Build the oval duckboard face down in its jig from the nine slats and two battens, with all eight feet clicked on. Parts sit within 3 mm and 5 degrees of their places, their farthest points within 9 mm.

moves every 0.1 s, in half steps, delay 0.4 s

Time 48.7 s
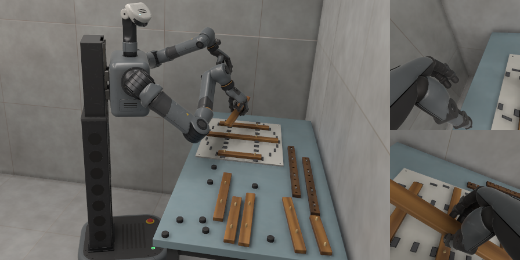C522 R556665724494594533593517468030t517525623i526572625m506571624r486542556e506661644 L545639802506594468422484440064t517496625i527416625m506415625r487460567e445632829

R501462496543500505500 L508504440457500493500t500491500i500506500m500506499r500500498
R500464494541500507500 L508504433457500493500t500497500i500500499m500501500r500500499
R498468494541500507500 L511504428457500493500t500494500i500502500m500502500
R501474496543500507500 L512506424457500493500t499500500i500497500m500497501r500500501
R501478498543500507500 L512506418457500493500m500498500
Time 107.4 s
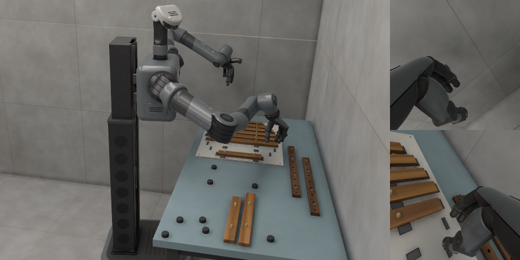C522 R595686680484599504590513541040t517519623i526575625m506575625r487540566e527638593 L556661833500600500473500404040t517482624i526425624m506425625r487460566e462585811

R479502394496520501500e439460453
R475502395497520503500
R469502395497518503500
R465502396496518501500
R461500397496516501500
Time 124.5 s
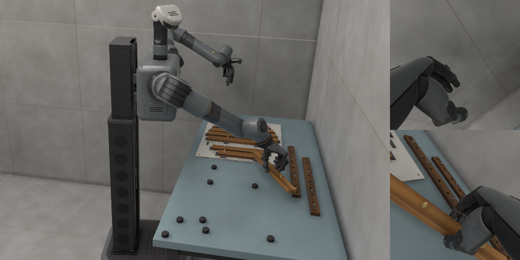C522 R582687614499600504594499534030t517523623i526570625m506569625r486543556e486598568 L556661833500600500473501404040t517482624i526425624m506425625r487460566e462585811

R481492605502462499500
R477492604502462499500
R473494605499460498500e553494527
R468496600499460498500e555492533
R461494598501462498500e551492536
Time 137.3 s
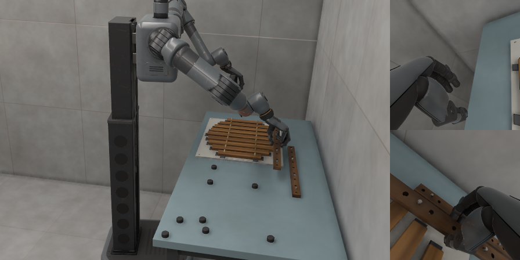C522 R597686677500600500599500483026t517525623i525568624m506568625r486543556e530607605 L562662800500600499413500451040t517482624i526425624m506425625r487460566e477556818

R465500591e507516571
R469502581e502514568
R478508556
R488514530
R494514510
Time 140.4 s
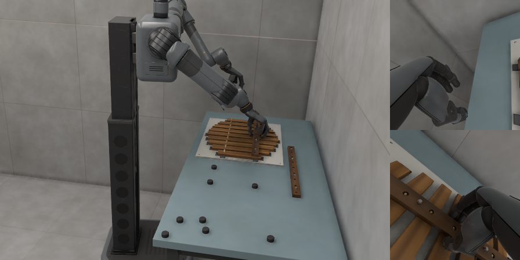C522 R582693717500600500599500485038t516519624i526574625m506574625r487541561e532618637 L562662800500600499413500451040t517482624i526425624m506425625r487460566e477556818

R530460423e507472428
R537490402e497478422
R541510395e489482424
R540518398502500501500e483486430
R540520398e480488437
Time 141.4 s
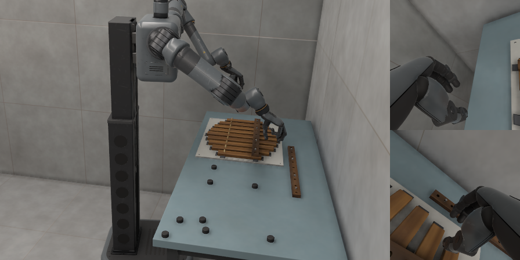C522 R596685682500600501599501485039t516519624i526574625m506574625r487540566e531608610 L562662800500600499413500451040t517482624i526425624m506425625r487460566e477556818

R538512404e486486471
R533512416e488490478
R523512440e492496488
R512510468
R504506486
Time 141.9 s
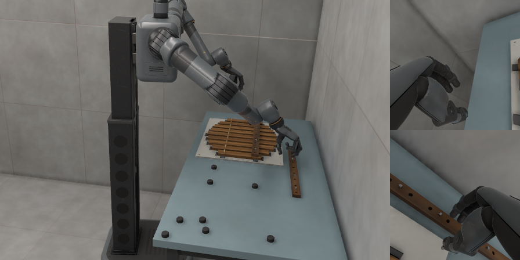C522 R607690654499600501599501484039t516519624i526574625m506574625r487540566e527604597 L562662800500600499413500451040t517482624i526425624m506425625r487460566e477556818

hold
hold
hold
R500512500
R500524500
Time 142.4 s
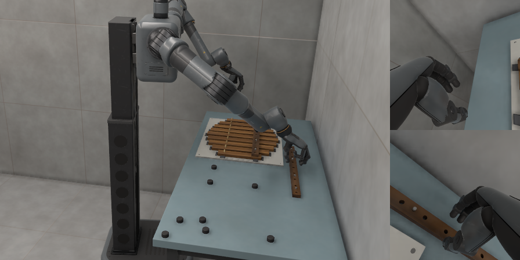C522 R612692643499600501599501484039t516519624i526574625m506574625r487540566e525602594 L562662800500600499413500451040t517482624i526425624m506425625r487460566e477556818

R500528500
R501526502t501503500i500497500m500497500
R498522501t501506500i499495500m500495500
R498516501i499495500m500495500
R500508500t500505500i499494500m500494500
Rt500502500i500498500m500498500
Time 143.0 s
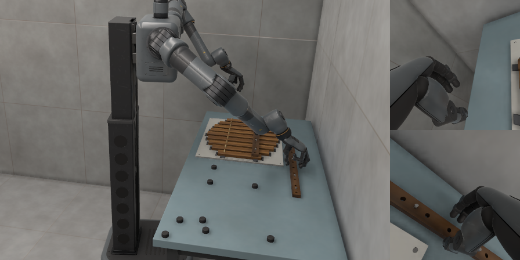C522 R612696643499600501599501484039t516519624i526574625m506574625r487540566e525605596 L562662800500600499413500451040t517482624i526425624m506425625r487460566e477556818

Rt500510498i500495499m500496498r500500499
R500498500t502519494i499492497m500492496r500500497
R500486500t502522493i499490497m500491496
R499468502t502519494i499491497m500492497r500500497
R488444516t502518495i499489497m500490497r500500497e502468479
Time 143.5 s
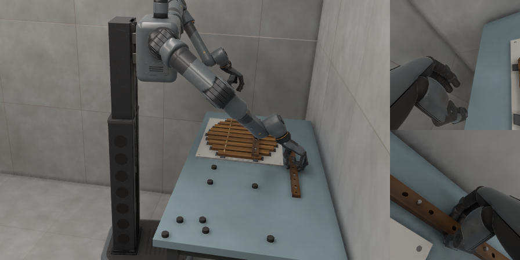C522 R612700643499600501599501484029t517523624i525569625m506569625r487540566e524607598 L562662800500600499413500451040t517482624i526425624m506425625r487460566e477556818

R472430535e502462477
R455440556r500500497e500476485
R442458574e501494498
R432480583i499490498m500491497r500501497e503510510
R431492588e505520519
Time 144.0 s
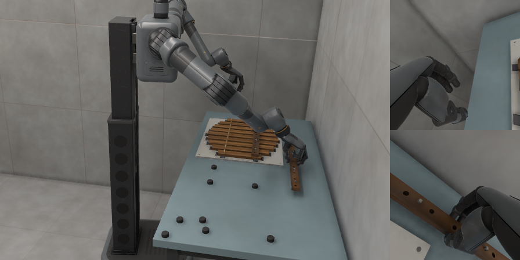C522 R610691645500600501599500484026t517526623i525568624m506568624r487540562e524603595 L562662800500600499413499451040t517482624i526425624m506425625r487460566e477557818

R433498587t501517496r500501498e509524526
R432498590t501516496m500492497r500501498e512526534
R430498590i499491498r500501499e511530540
R429498588t502516496r500501499e510532545
R430498586t502515496i499492498m500493498e510532549
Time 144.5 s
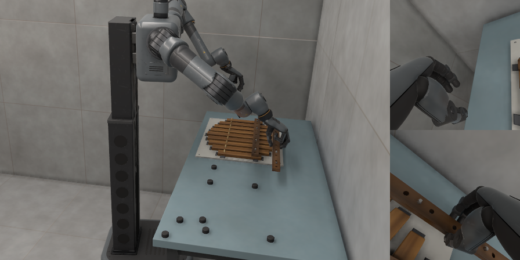C522 R593683666500600501599500484026t517526623i525568625m506568624r487541558e525603595 L562662800500600499413499451040t517482624i526425624m506425625r487460566e477556818

R432498585r500501500e509532556
R431498588e509534562
R433498587t502514497e506534567
R433498587e503532572
R431500588e499530577
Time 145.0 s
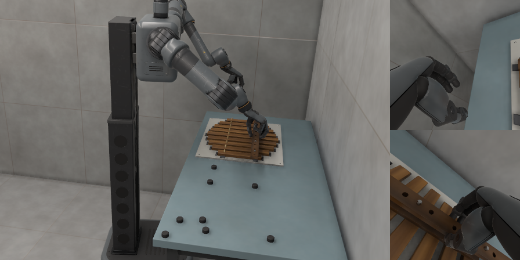C522 R574683690500600500599500484026t517525623i525568625m506568624r486542556e527611606 L562662800500600499413500451040t517482624i526425624m506425625r487460566e477556818

R437506580i499493498m500494498e494528574
R443514572e488526570
R463522546e488518547
R481524522e490512525
R493518506e494506510
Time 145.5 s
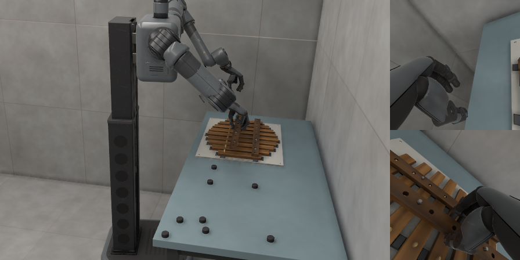C522 R555683714500600501599500484026t517525623i525568625m506568624r486543557e529620625 L562662800500600499413500451040t517482624i526425624m506425625r487460566e477556818

R498510501
R500504500
hold
hold
hold
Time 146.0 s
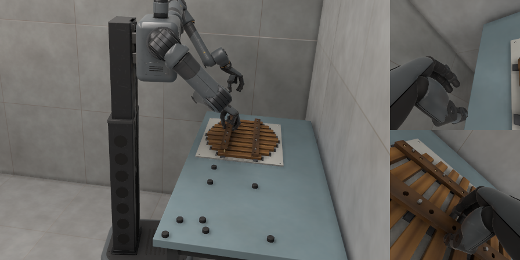C522 R548688722500600500599500484026t517525623i525568625m506568624r486543557e526624636 L562662800500600499413500451040t517482624i526425624m506425625r487460566e477556818

hold
hold
hold
R501498498
hold
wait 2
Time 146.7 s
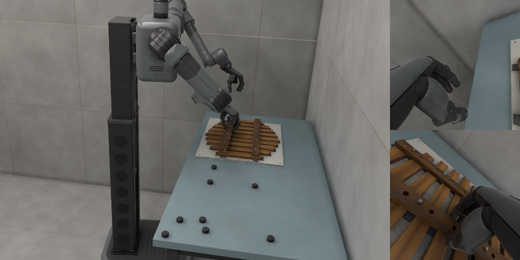C522 R548688722500600501599500484026t517525623i525568625m506568625r486543557e526624636 L562662800500600499413500451040t517482624i526425624m506425625r487460566e477556818

R499504502499500498500
R499510502498498499500
R501512502
R500512500
R499512498
R499512498
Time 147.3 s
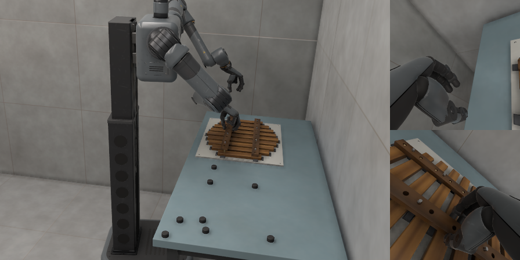C522 R548689722501600500599500484026t517525623i525568625m506568625r486543557e526625636 L562662800500600499413500451040t517482624i526425624m506425625r487460566e477556818

R500510500
R498508501t501511498i500494499m500495499
R498506501t500504500i500498500m500498500
R500504500t500499500i500501500m500501500
Rt500499500i500501500m500501500
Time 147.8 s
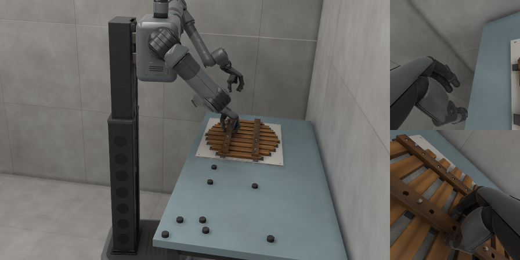C522 R548692722501600499599499485026t517525623i525568625m506568625r486543557e525625637 L562662800500600499413500451040t517482624i526425624m506425625r487460566e477556818

Rt500498500i500502500m500502500
Rt500498500i500503500m500503500
Rt500496500i500504500m500505500r500499501
Rt500495500r500499505
Ri500502500r500497507
R500496500r500498507
R500482500r500499505
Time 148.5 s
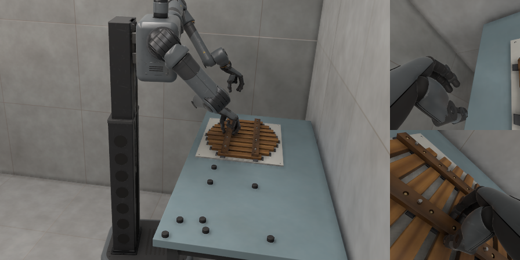C522 R548693723500600500599499485031t517523624i526570625m506570625r486543557e525626637 L562662800500600499413500451040t517482624i526425624m506425625r487460566e477556818

R502464491t500501500r500500503e511488489
R508446475500502500500e517482470
R516442452500504500500t500505500i500497500m500496500r500500501e515480448
R522458423500506500500t500505499i500497499m500497499e508478425
R527480403500508500500t500502500i500498500m500498500e498478411
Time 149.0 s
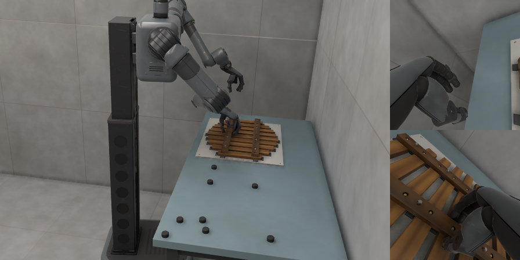C522 R548692723500600500599499485040t517518624i526574625m506574625r487540565e525625637 L562662800500600499413500451040t517482624i526425624m506425625r487460566e477556818

R529496396501508502500t500503500i500498500m500498500e489478408
R527504397501508502500t500507499i500496500m500496499r500500498e483476409
R526508399500508500500t500501500i500499500m500499500r500500501e478472415
R525508397500508500500i500501500r500500501e473468418
R523508396500508500500e470466423
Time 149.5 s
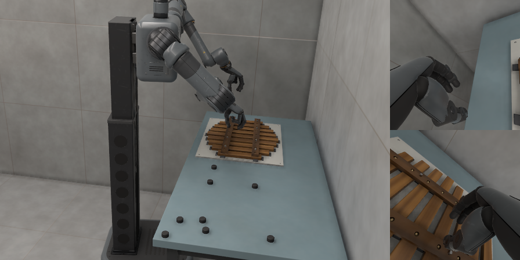C522 R553680707501600500598500481032t517523623i526571624m506571624r487540566e527620621 L562662800500600499413500451040t517482624i526425624m506425625r487460566e477556818

R523508396500508500500e468464428
R521508397500508500500t500499500e463462434
R519506395500508500500e460458438
R517506396499508498500e459456443
R517508396499508498500e459456449
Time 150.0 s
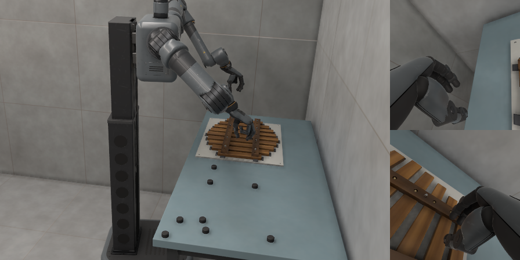C522 R560682678499600501596501473030t517524623i526570625m506570625r487540567e521612597 L562662800500600499413499451040t517482624i526425624m506425625r487460566e477557818

R515508396500508500500e460456455
R514506394500508500500e458458460
R512506395498508501500e459460466
R511506391498510501500e462454469
R508506394500510500500
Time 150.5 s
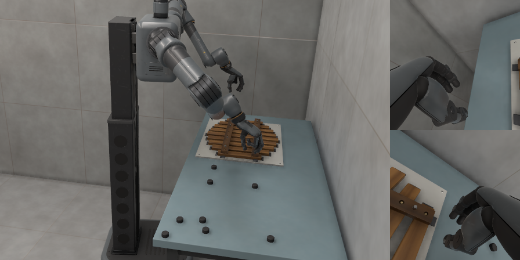C522 R565685650500600501594500466031t517523623i526571625m506570625r487540567e510600580 L562662800500600499413500451040t517482624i526425624m506425625r487460566e477556818

R506506395500508500500
R506506395500508500500
R505504393500508500500
R504504393500508500500
R502504394500508500500e479470491
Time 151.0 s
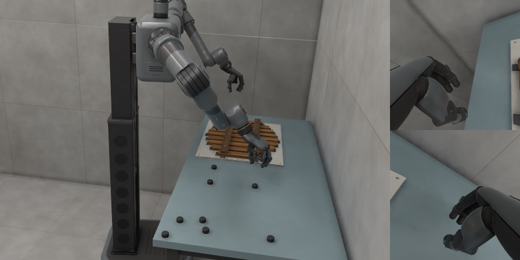C522 R569687621500600501591501458031t517523623i526571625m506570625r487540567e499588571 L562662800500600499413500451040t517482624i526425624m506425625r487460566e477556818

R502504394500508500500
R500504396499508498500
R496506395500508500500
R495504393500508500500
R495504393500508500500
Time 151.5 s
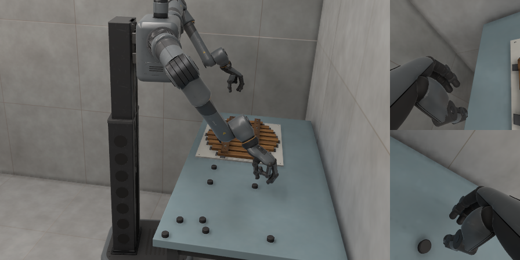C522 R570688592499600501587501451031t517523623i526571625m506570625r487540567e491580567 L562662800500600499413500451040t517482624i526425624m506425625r487460566e477556818

R493504394500508500500
R491504394498508499500
R491502394498508499500e504502501
R488502397500508500500e509506502
R488502397500508500500
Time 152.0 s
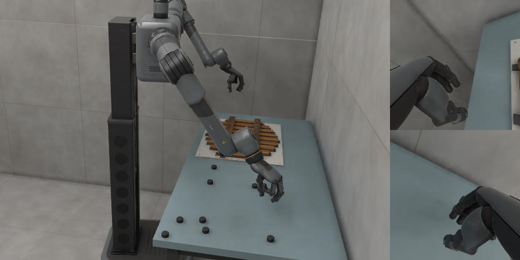C522 R570690562499600502583502445031t517523623i526571625m506570625r487540567e487577566 L562662800500600499413500451040t517482624i526425624m506425625r487460566e477556818

R486506404500508500500
R490506420500506500500
R491510446498504501500
R496510470
R499506490
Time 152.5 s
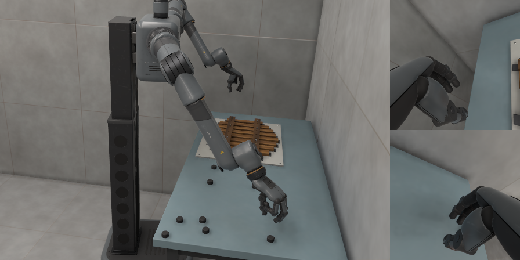C522 R567691534499600502579502439031t517523623i526571625m506570625r487540567e487579566 L562662800500600499413500451040t517482624i526425624m506425625r487460566e478556818

hold
R501500502
hold
hold
hold
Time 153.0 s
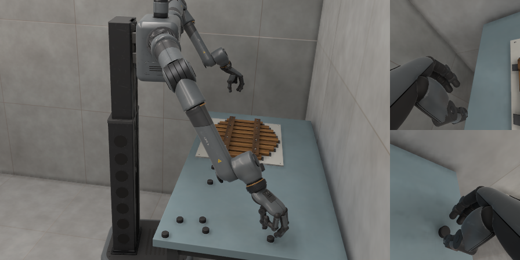C522 R565693520499600501577502436031t517523623i526571625m506570625r487540567e489584567 L562662800500600499413500451040t517482624i526425624m506425625r487460566e478556818

hold
R499500502
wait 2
R501512498500502500500
R501524498
R500528500
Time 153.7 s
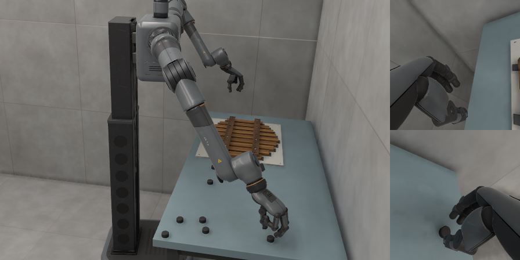C522 R565693521499600501577501437031t517523623i526571625m506570625r487540567e489585567 L562662800500600499413500451040t517482624i526425624m506425625r487460566e478556818

R500526500t500503500i500497500m500497500
R500520500t500505500i500495500m500495500
R498516501m500495500
Rt500504500i500495500m500495500
R500502500t500504500i500496500
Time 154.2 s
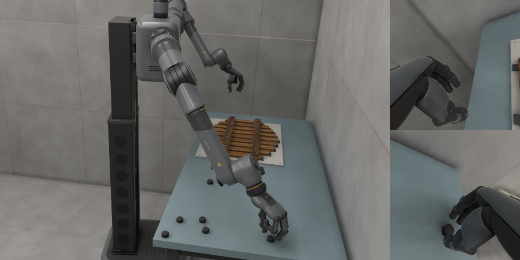C522 R566698521499600501577501436031t517523623i526571625m506570625r487540567e490589568 L562662800500600499413500451040t517482624i526425624m506425625r487460566e478556818

Rt500504499i500497499m500497499r500500499
R500500500t501512497i500494498m500494498r500500497
R501488502t501512496
R502472506t501511497i500494499r500500497
R505458532m500495498r500500497
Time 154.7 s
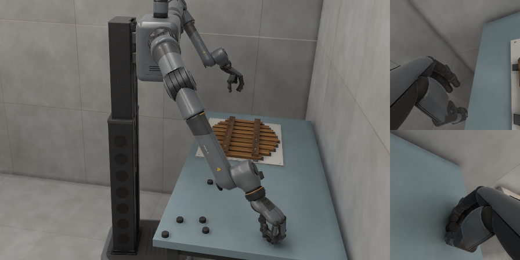C522 R565701521499600501577501436019t517528624i525564625m506564625r487540567e490592569 L562662800500600499413500451040t517482624i526425624m506425625r487460566e478556818

R506452565t501509498r500500497
R507464592500498500500t501508498r500500497
R509482607500496500500i500495498r500500497
R510492611502496499500t501507499i500496499m500496499e499476498
R512494609502496499500m500497499r500501497
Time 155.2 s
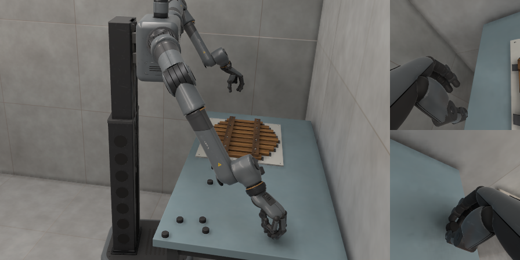C522 R566696523499600501577501436016t517531623i525563625m506563624r487540563e488586567 L562662800500600500413500451040t517482624i526425624m506425625r487460566e478556818

R512494609501494502500t500507498
R510494611501492502500t500506498i500497499
R511494613502492499500t500505499m500498499r500501499
R511494613502490499500t501504499i500498499r500501500
R510494609500490500500t501505499r500501501e524510506
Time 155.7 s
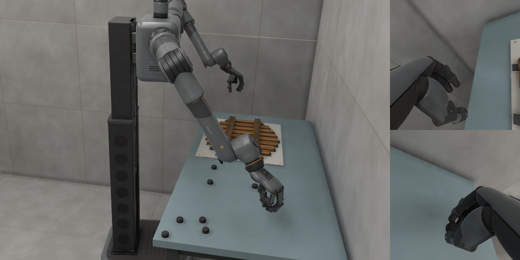C522 R568690551500600501578500438016t517530623i525563625m506562624r487540559e486576566 L562662800500600499413500451040t517482624i526425624m506425625r487460566e477556818

R510494611500488500500
R512494609500488500500t500506498i500497499m500497499
R512496611501486502500t500507498i500496499r500500499
R511494613501484502500t500508498m500496499
R510494609500484500500t501509498i500495499
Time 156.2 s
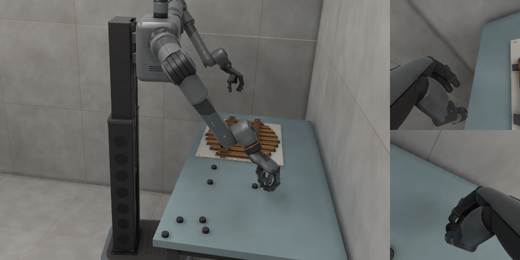C522 R571688582500600501583501444017t517530623i525563624m506563624r487542557e490578567 L562662800500600499413500451040t517482624i526425624m506425625r487460566e477556818

R510494609502484499500m500495498e539532520
R510494611502482499500e547530526
R512496609500482500500t501508498r500501499e547530528
R510496611500480500500
R510496609500478500500t501507498i500496499m500497499
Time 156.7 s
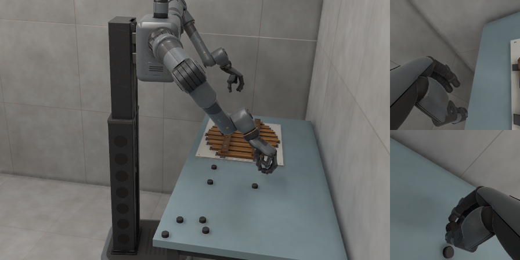C522 R573686612499600501590501456016t517530623i525563624m506563625r487542557e498586570 L562662800500600499413500451040t517482624i526425624m506425625r487460566e477556818

R510494609500478500500
R510494609500478500500e551528548
R510496609502476499500e552522552
R511496613502474499500e549524557
R512496611500474500500e546524560
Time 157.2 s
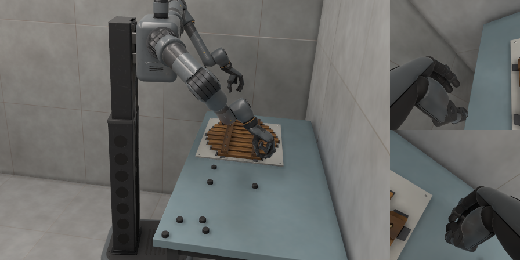C522 R576684643500600501596501474016t517530623i525563624m506562624r486543556e510595579 L562662800500600499413500451040t517482624i526425624m506425625r487460566e477556818

R510494611500472500500e544518562
R510496609500472500500e543512565
R510496609500470500500e540510568
R510496609502468499500e536508569
R510494609502468499500e532504572
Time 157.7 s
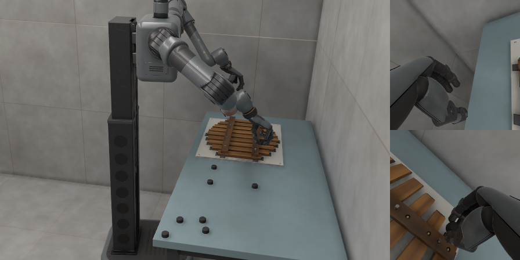C522 R579683674500600501600500497016t517530623i525563624m506562624r486543556e524603594 L562662800500600499413500451040t517482624i526425624m506425625r487460566e477556818

R510494611500468500500e530500579
R510496609500466500500e526498580
R510498609502464499500e523496581
R509506601502466499500e516498581
R508514589502470499500e507500577
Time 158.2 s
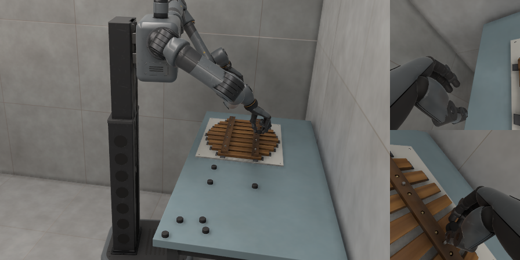C522 R581682704499600500597501526016t517530623i525563624m506562624r486543556e535605613 L562662800500600499413500451040t517482624i526425624m506425625r487460566e477556818

R506522559502480499500
R503526526
R502518506501498498500
hold
R501500496500500500500
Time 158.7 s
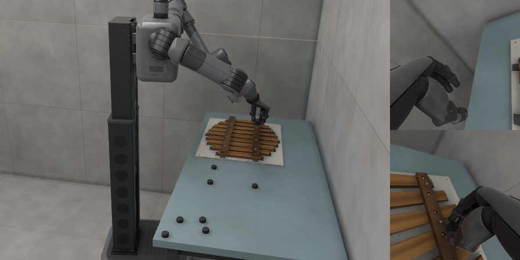C522 R584683732499600500584501555016t517530623i525563624m506562624r486543556e540604636 L562662800500600499413500451040t517482624i526425624m506425625r487460566e477556818

R499500498
R500500500
hold
R500504500
R500510500
